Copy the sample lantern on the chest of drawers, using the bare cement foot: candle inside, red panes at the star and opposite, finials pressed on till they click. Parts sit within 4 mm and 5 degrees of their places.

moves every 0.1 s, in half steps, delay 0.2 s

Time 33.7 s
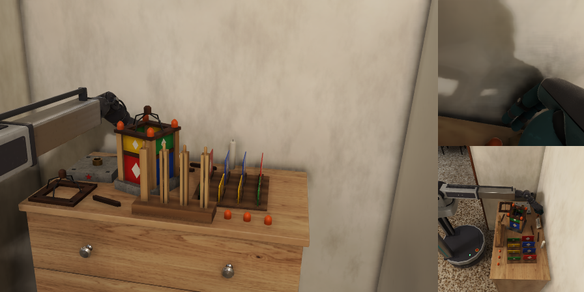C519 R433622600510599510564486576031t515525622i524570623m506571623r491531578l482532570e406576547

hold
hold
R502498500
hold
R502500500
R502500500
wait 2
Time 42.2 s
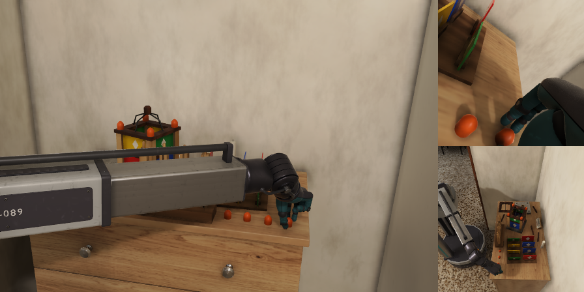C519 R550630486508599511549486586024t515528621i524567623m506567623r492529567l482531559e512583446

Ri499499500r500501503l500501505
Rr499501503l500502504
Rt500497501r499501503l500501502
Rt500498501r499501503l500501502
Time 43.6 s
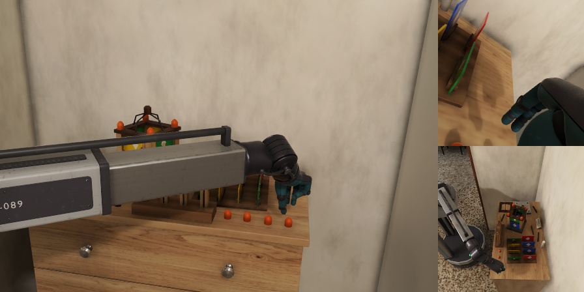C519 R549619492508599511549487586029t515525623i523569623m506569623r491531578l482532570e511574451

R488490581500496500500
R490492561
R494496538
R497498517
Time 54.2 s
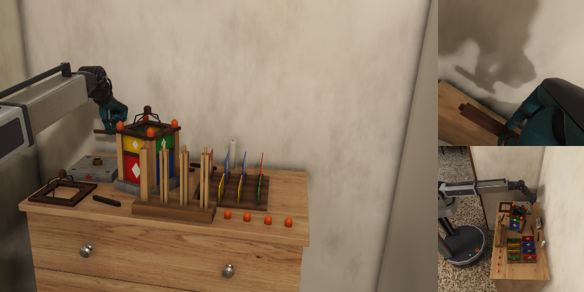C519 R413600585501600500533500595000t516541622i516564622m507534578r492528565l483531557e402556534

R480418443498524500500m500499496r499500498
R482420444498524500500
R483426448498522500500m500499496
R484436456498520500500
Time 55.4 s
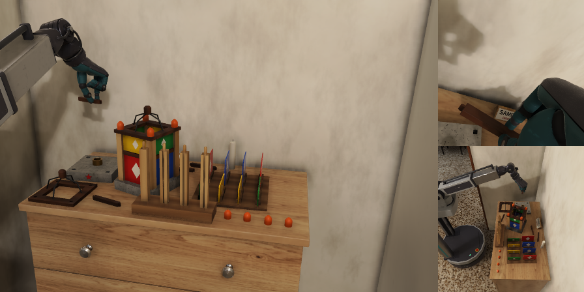C519 R406570563500600499560500580000t515542622i515564622m507533571r492528564l483531556e388528516

B500494500
B500487500
B500480500
B500473500
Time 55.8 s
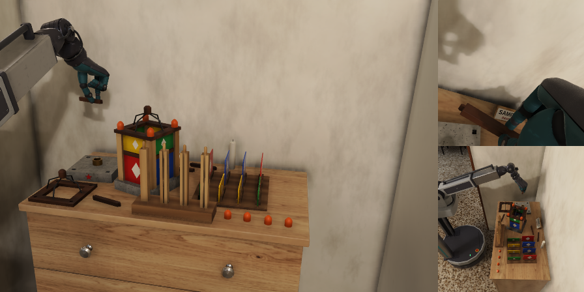C519 R407570563501600499560500580000t515542622i515564622m507533571r492528564l483531556e389528516

B500467501
B501461501
B501455500
B500449500
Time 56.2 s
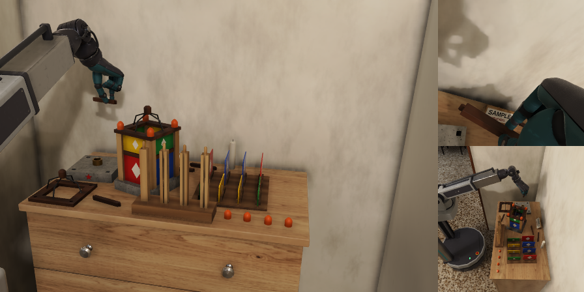C519 R419570564500600499560500580000t515542622i515564622m507533571r492528564l483531556e400528516

B500444501
B501440501
B501436501
B500433500
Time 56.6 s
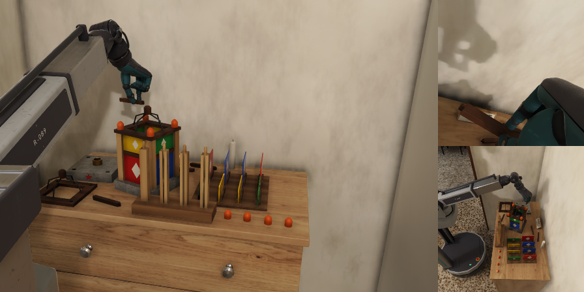C519 R441570565500600499560500580000t515542622i515564622m507533571r492528564l483531556e420528517

B500429500
B501428501
B501426501
B500426501
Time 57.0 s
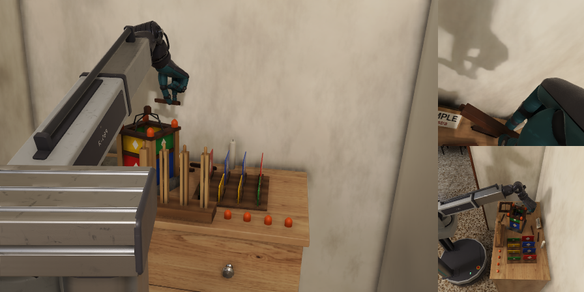C519 R470570566500600499560500580000t515542622i515564622m507533571r492528564l483531556e448528518

B500425501
B501426501
B501427500
B500428500
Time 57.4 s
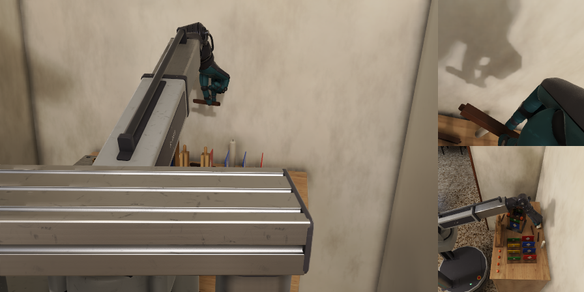C519 R501570567500600499560500580000t515542622i515564622m507533571r492528564l483531556e480528520

B500432501
B501434501
B501438501
B500443501
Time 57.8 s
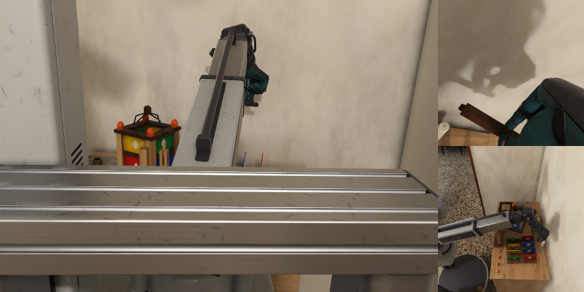C519 R531570569500600499559500580000t515542622i515564622m507533571r492528564l483531556e509528521

B500448500
B500453500
B500459501
B500464501
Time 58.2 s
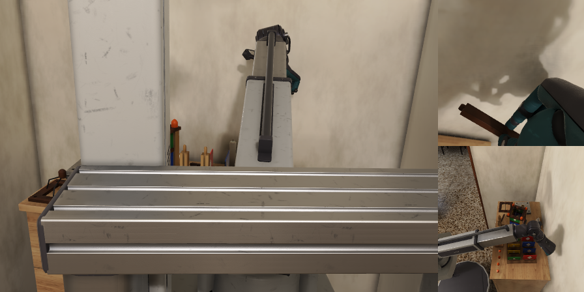C519 R554570570500600499559500580000t515542622i515564622m507533571r492528564l483531556e534528522

B501471500
B501478500
B500485500
B500492500
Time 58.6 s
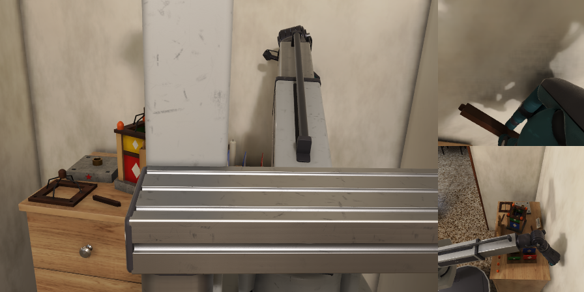C519 R568570571500600499559500581000t515542622i515564622m507533571r492528564l483531556e549528523

hold
hold
hold
hold
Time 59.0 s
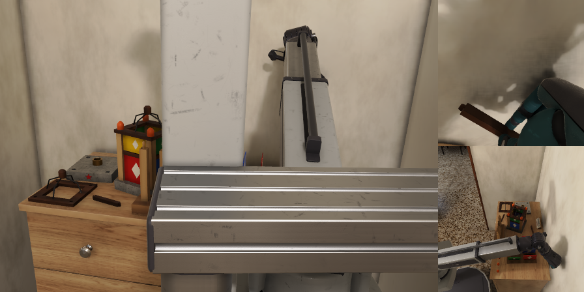C519 R571570571500600499559500581000t515542622i515564622m507533571r492528564l483531556e553528523

hold
R496516490500504500500
R490534479500510500500
R484556464500514500500
R480572457500518500500
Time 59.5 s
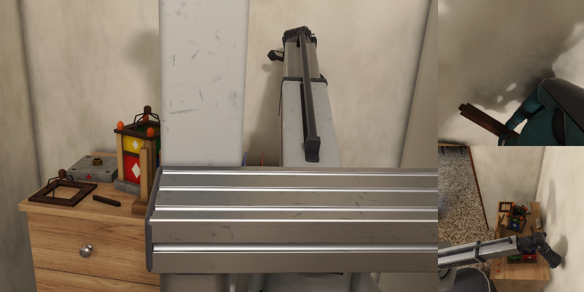C519 R570571570500600499560500580000t515542621i515564622m507533571r492528564l483531556e553529522

R482584456500518500500
R486592466498514500500
R490600477498510498500
R494604489
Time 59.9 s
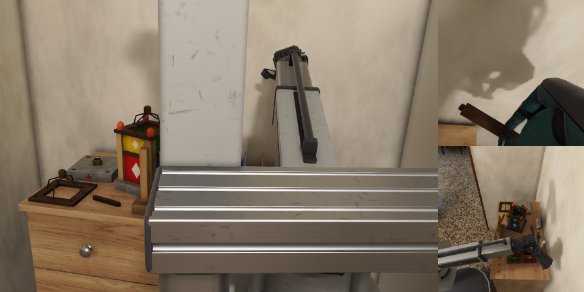C519 R567586562500600500569500572000t515542621i515564623m507533571r492528564l483531556e547542515

R497606494500504500500
R500604498
R500600500
R500592500
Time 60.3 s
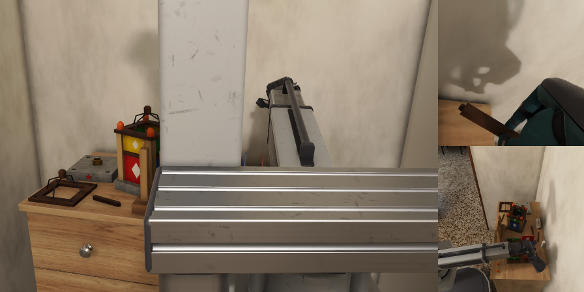C519 R565608558501600499573500568000t515542621i515564623m507533571r492528564l483531556e544561512

R500572500
R500548500
R500524500
hold
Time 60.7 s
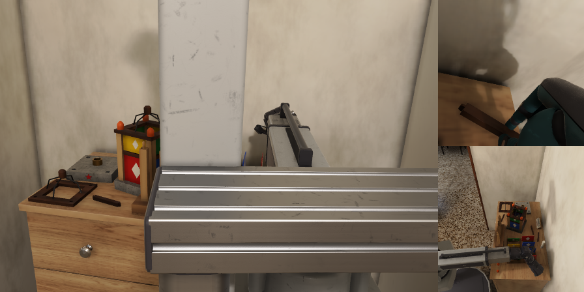C519 R565627558501600499573500568000t515542621i515564623m507533571r492528564l483531556e544577512

hold
hold
Rt500506498i501495499r500500499
Rt501500500i500499500r500500501l501500500
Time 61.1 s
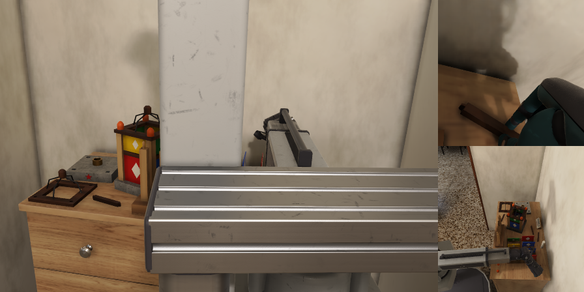C519 R565630558501600499573500568000t515542621i515564623m507533571r492528564l483531556e544579511

Rt500499500i500501500r499500500l499500500
Rt500499500r500500499l499500500
Rt500499500r500500499l501500500
Ri500501500l501500500
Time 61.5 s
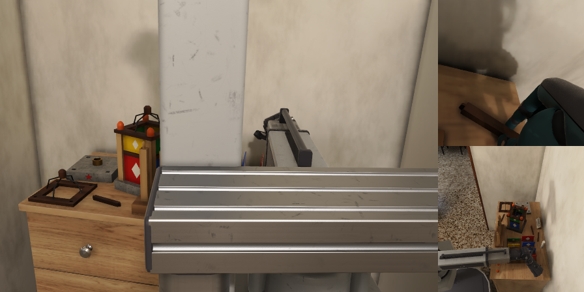C519 R565630558501600499573500568000t516541622i515566623m507533571r492528564l483531556e544579511

Rt500495499i500505500m500500501r500500501l501500501
Rt500489500i500506500m500500503r500500505l500500506
Ri500504500m500502511r500501509l500501510
Rt500492501i500501500m500501507r500501506l500501507
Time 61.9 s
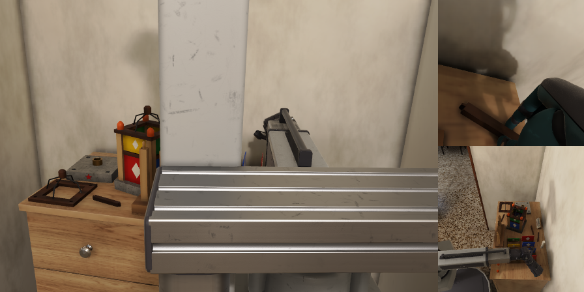C519 R565630558501600499573500568000t516539622i515567623m507533571r492528564l483531556e544579511

Ri500499500r500501504l500500506
Ri500498500m500501506r499501503l500500505
Ri500497500r499501503
Rr499501503
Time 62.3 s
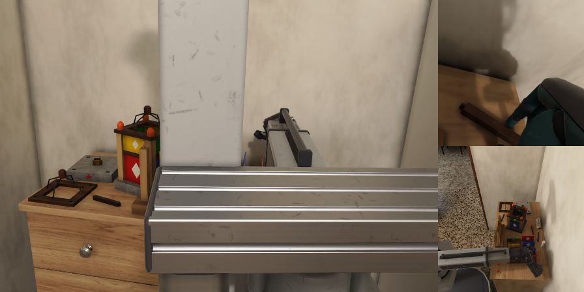C519 R565630558501600499573500568009t516528622i515571623m507534579r492529573l482531565e544579511

Rm499502503r500501502l500501502
Rr500501502
Rl500501502
R502492502
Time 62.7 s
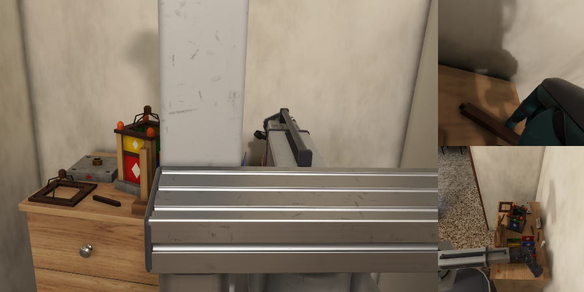C519 R565630558501600499573500568009t516528622i515568623m506535586r491531577l482531569e544579511

R502476502
R502462500
R500460500
R500468502
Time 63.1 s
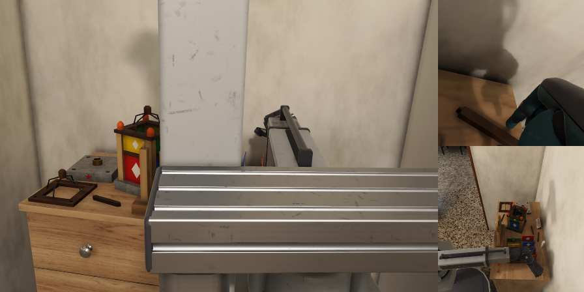C519 R565627558501600499573500568010t516528622i515568623m506536586r491531578l482532570e544577512

hold
hold
hold
hold
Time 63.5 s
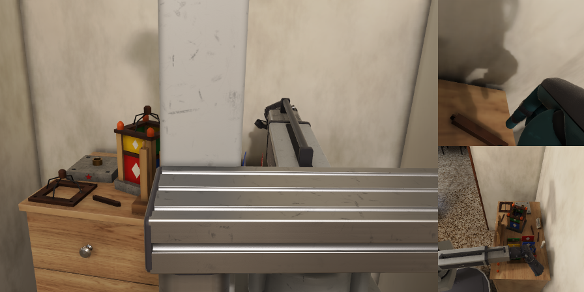C519 R565621558501600499573500568010t516528622i515568623m506536586r491531578l481532570e544572511

Rt499500500
Rt499496500i500505500m500502504r500500501
Rt499485502i501517500m499512519r499504514l500501505
Rt500472501i503523499m498539534r497523535l498510521
Rt501470499i504524497m498559530r496556540l492536534
Rt501478498i505520496m499549517r498560526l490562523
Rt500488498m500529503r499549506l491554507
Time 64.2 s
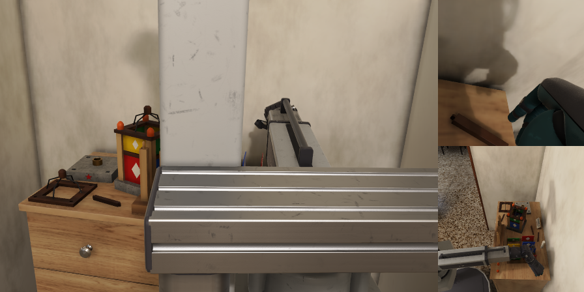C519 R565621558501600499573500568039t515513624i517583623m505550607r490537596l482534578e544572511

Rm500514499r500523498l498530496
Rr500511497l501511495
Rl502506497
Rl501505497 B499505500
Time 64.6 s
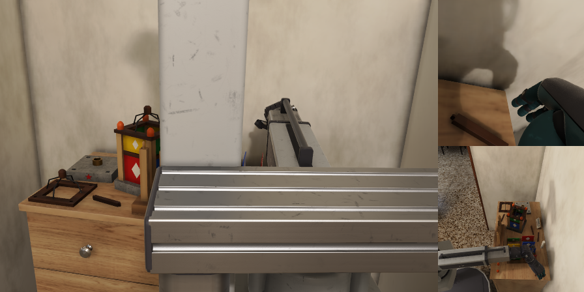C519 R565621558501600499573500568093t515491622i521603619m504601624r487601621l470595602e544572511

B497512500
B497513500
hold
hold
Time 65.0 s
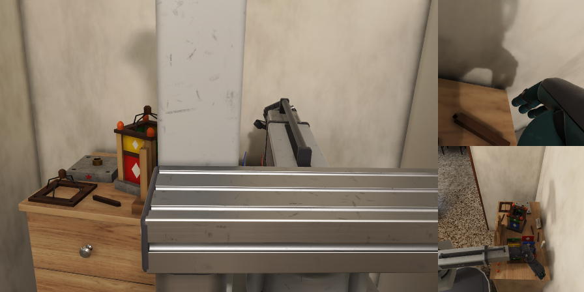C519 R563622557501600499573500568093t515490622i521603619m504605623r487605619l472601598e542572511

hold
hold
hold
hold
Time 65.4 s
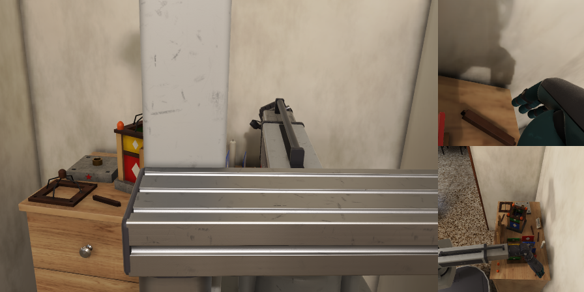C519 R561621557501600499573500568093t515490622i521603619m504605623r487605619l472602598e540572510

hold
R500498502t500501500
R495484509500502500500t500504500i500497501m500496500r500495500l500497502
R489464518500506500500t500507500i500494502m500493500r500492500l500495503
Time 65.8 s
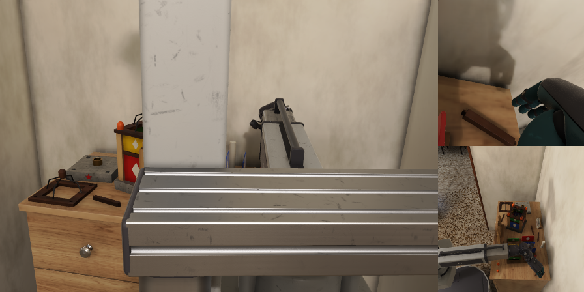C519 R561621557501600499573500568093t515490622i521603619m504605623r487605619l472602598e540572510

R479442532500510500500t500510500i500491503m500490500r500490500l500493504
R469428542498512502500t500511500i500490503m500489500r500490500l500492504
R452428549498514502500t500511500i500489502m500489500r500489500l500492504
R436440552500516500500t500511500i500489501m500489500r500489500l500491503
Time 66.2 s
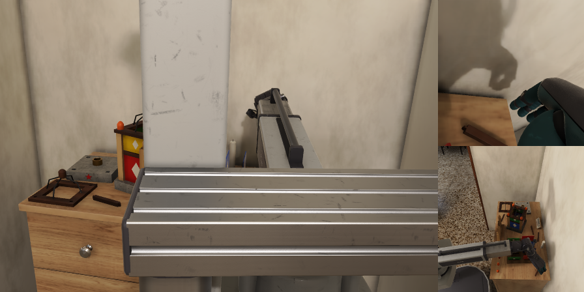C519 R557612561501600499577500564082t515499622i521596621m504596623r488596619l472596602e537566515

R419462550500518500500t500509500i500489501m500489500r500489500l501491503
R411484548500518500500t500507500i500495500m500495500r500495500l501492502
R405494549500516500500t500505500i500496500m500495500r500495500l500499500
R405496549500516500500t500504500m500496500l500498501
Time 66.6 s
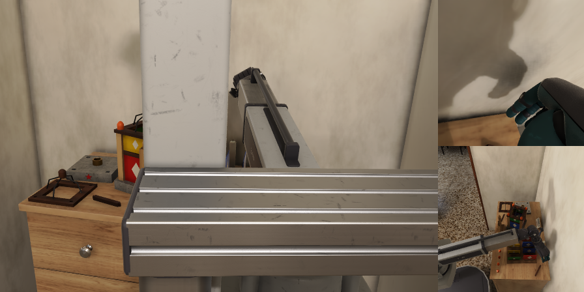C519 R543601572500600499584501554055t515512622i521582623m504582623r488582619l472584606e525555528

R411496548500516500500t500499500i500497500m500497500l500499500
R418498543500514500500t500501500l500499500
R444512530t500500499m500499500l500498500
R474526515500504502500t500506499i500497500m500498500
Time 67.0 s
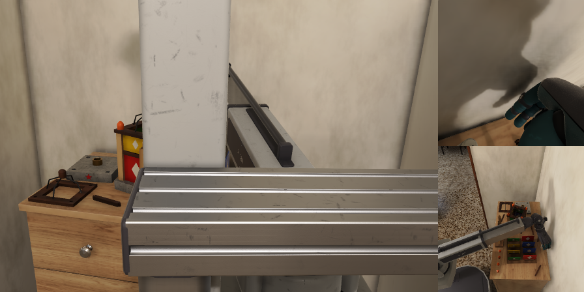C519 R523600582501600499590500543048t515515622i521579623m504578623r488579619l472582606e505554541

R495520505t500501500i499500500m500500499
R500506500t500502500i500498500m500499500
Rt500499500i500501500m500501500l500498501
hold
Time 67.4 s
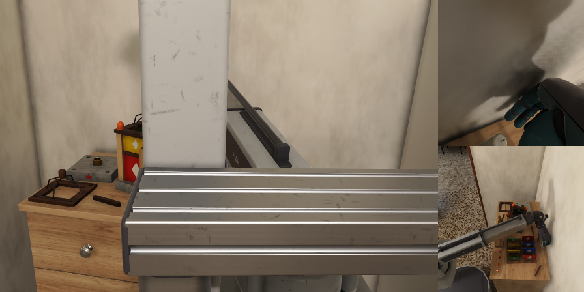C519 R517604585500600499591500540044t515518622i521577623m504577623r488579619l472580606e497556546

R502502502t499500500i500497500m500498500r500498500l500490501
R502516502t500504500i500494500m500495500r500495500l500496501
R502528500i500494500r500495500l500496500
R502534500t500504500i500493500m500495500r500495500l500495500
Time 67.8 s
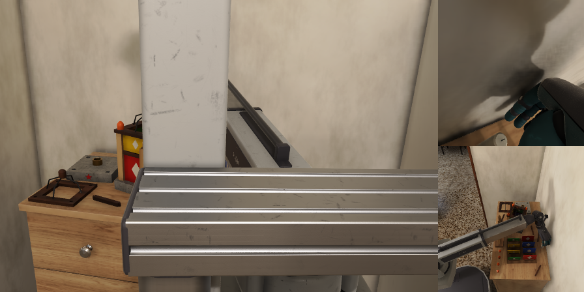C519 R517604585500600499591500541043t515518622i521575623m504576623r488578619l472574608e497557546

R502532502t500503500i500493500m500495500r500495500
R502520502t500504500i500493500m500495500r500495500l500494500
Rt500504500i500493499m500495500r500495500l500494500
Rt500504500i500493499m500495500r500495500
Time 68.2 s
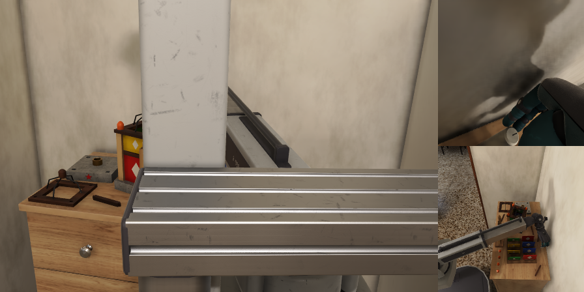C519 R517611585500600499591500541030t515523622i521567623m504570623r488571620l472568608e497562545

Rt500504500m500495500r500495500l500495500
Rt500504500m500495500r500495500l501496500
Rt500504500i500497499m500495500r500495500l501495500
Rt500499500i500501500m500495500r500495500l500495500
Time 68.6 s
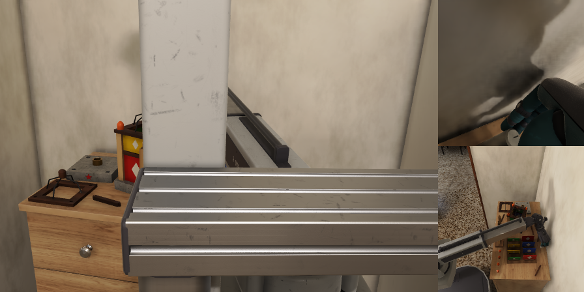C519 R517611584500600499591500541020t515527622i521560622m504563623r488564620l472562608e498563545

Rm500495500r500495500l500495499
Rt500504499i500503501m500500499r500496500l500501500
Rt500511498i499500500m500500499l500502500
Ri500499500
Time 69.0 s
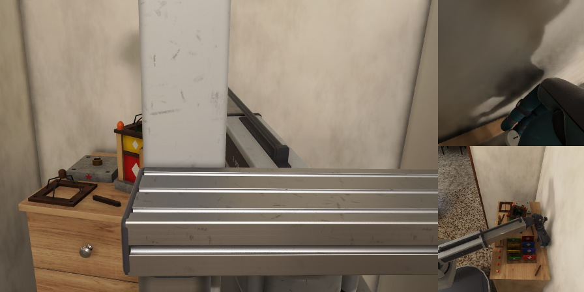C519 R517611584500600499591500541019t515526622i521560622m504559623r488558620l472556607e498563545

Rt500505499m500497499
Rt500505498i500497499m501494498
Rt500506498i500495499
Rt500507498i500496499
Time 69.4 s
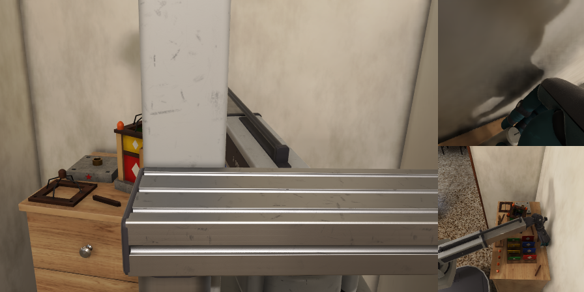C519 R517611584500600499591500541016t516531622i521562623m504562623r488557620l472558607e498563545

Rt500508498r500499500l500499500
Rm500495498
R500498500
R498482500500498500500
R490464500500496500500
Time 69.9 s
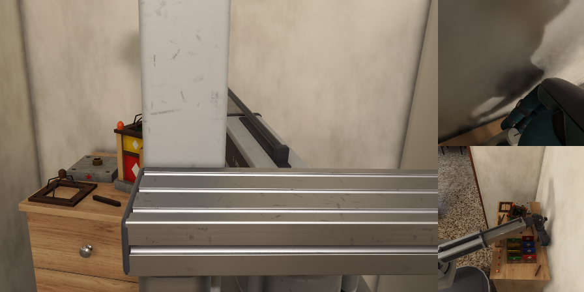C519 R517611584500600499591500541015t516530622i521561622m504561623r488556620l472557607e498563545

R459456495500484500500
R424458493500472500500
R402466495500466498500
R396472498500464500500
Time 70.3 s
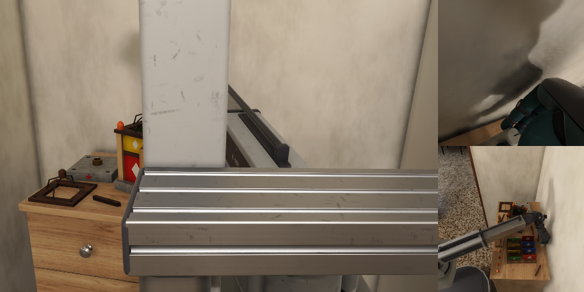C519 R513605584500600499589500545015t516530622i521561622m504561623r488556620l472557607e495558544

R393476502498462500500t500509497m500494498
R393478504498462500500t500510497i499496499
R389480505498462502500t500511497
R391482505500462502500
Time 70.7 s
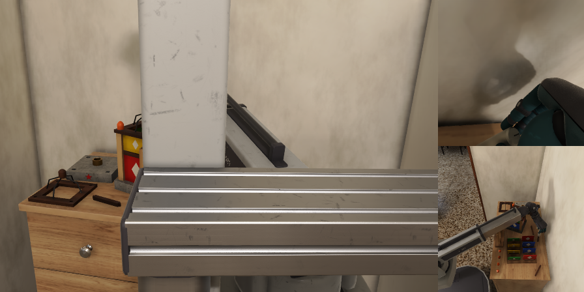C519 R491599583501600499574500567015t516530622i521561622m504561623r488556620l472557607e480552539

R393482502500460502500i500495499m501493497
R394484500498462502500
R396484496498462502500
R397486493500462502500
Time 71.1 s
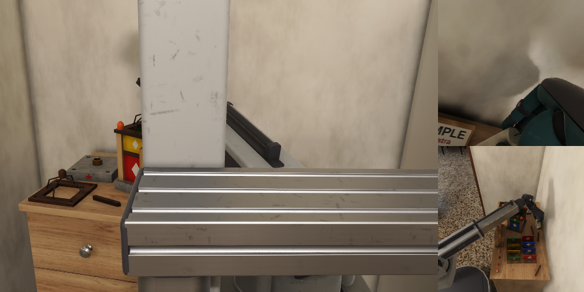C519 R467595584502600498552500585015t516531622i521561622m504561623r488556620l472557607e465549536

R398490487501462504500
R397492481498460502500
R401496477500460502500
R404498472500462502500
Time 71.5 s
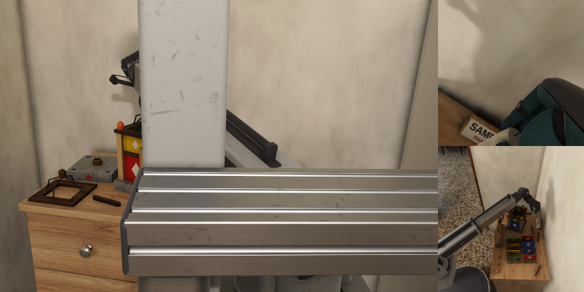C519 R444592582502600498527501596015t516531622i521561622m504561623r488556620l472557607e451546533

R403498466500462502500
R404500464498462502500
R406506463498462502500
R415512464501466504500
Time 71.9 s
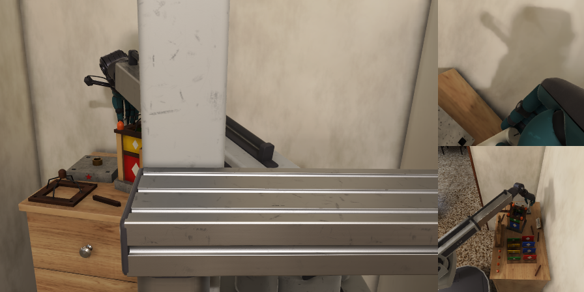C519 R423591576502600499498501600015t516531622i521561622m504561623r488556620l472557607e439545528

R443524475500476502500
R473534486498488502500
R493526497498496502500
R500510500
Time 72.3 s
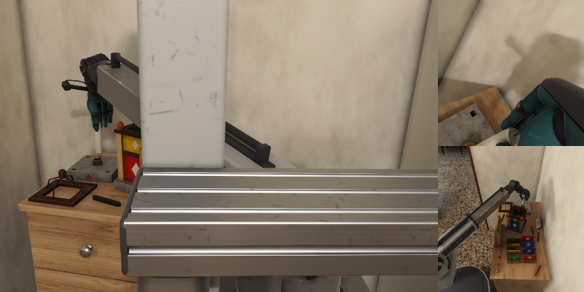C519 R405594569502600499474502597015t516531622i521560622m504561623r488556620l472557607e429548523

hold
hold
hold
hold
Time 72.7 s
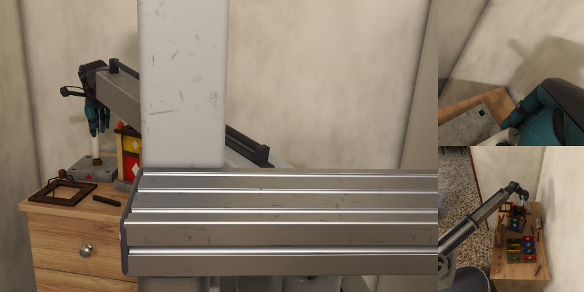C519 R404598568501600498473502596015t516531622i521561622m504561623r488556620l472557607e429551523

R504498501
R505498503
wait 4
R505500503
R505502505
R503506504
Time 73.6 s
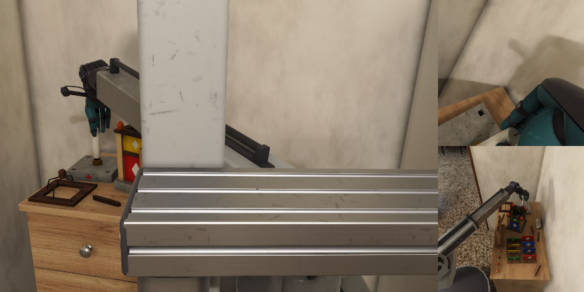C519 R404598568501600498473502596015t516531622i521561622m504561623r488556620l472557607e429551523

R502508502
R502508500
R502508500
R502510500502500500500
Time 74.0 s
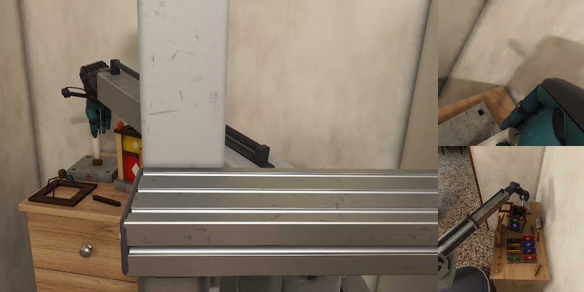C519 R404599569501600498473502596015t516531622i521561622m504561623r488556620l472557607e429552524

R502510500
R502508500
R500508500502500500500
R500508500
